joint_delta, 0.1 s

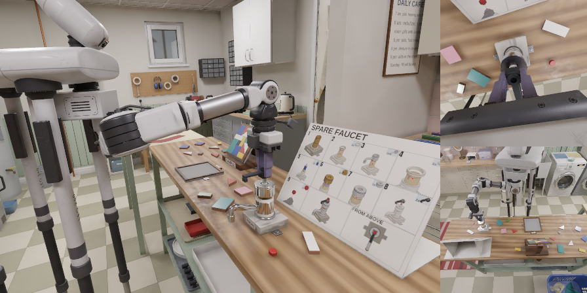R joints 76 103 -80 97 -76 99 6, 697 -226 169, 0 -1 -100, 30 -96 1, 25. Torso joints 623. Base. Camera 497 -896 439, 11 96 -26, 99 -13 -6

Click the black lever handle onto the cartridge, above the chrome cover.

R498499498500497499501475 B500500500
